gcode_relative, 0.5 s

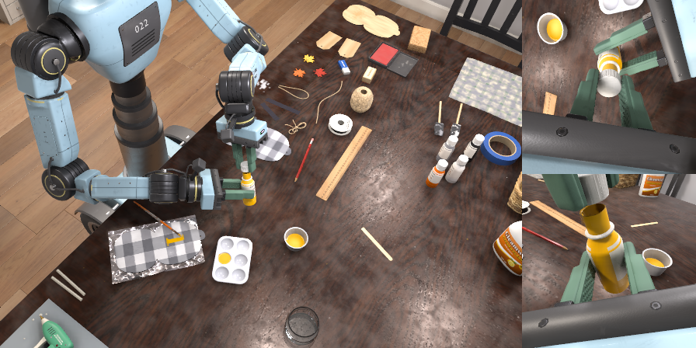R 539 -123 871, 74 66 -16, 67 -66 34, 32. L 519 -108 943, 28 -20 -94, -96 -10 -27, 24. Camera 916 -687 1885, -30 50 -81, 82 57 4

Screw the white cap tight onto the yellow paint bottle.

T1 G91 G1 X0.1 Y0.1 Z0.0 A0.0 B0.0 C0.0 S26.1
T2 G91 G1 X0.9 Y-0.5 Z-0.2 A0.0 B0.0 C0.0 S0.0
